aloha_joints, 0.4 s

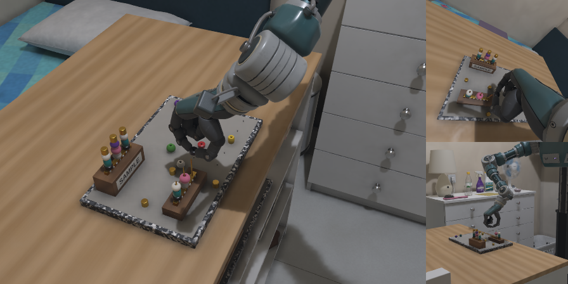R joints 68 27 -114 95 21 -62 119, 530 -28 86, 4 15 -99, 97 -26 0, 3, tips 18 33 106, 19 58 108, 7 43 69, -10 41 62, -21 40 56. Torso joints 870. Base. Camera 276 401 571, 33 -66 -68, -90 -45 -1
[1.187, 0.478, -1.990, 1.657, 0.359, -1.089, 2.074, 0.03, 0.018, 0.033, 0.106, 0.019, 0.058, 0.108, 0.007, 0.043, 0.069, -0.010, 0.041, 0.062, -0.021, 0.040, 0.056, 0.870, 0.000, 0.000, 0.000]

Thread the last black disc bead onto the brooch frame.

[1.183, 0.469, -1.986, 1.648, 0.357, -1.091, 2.076, 0.00, 0.018, 0.034, 0.106, 0.019, 0.056, 0.107, 0.007, 0.043, 0.070, -0.010, 0.041, 0.062, -0.021, 0.039, 0.057, 0.870, 0.000, 0.000, 0.000]
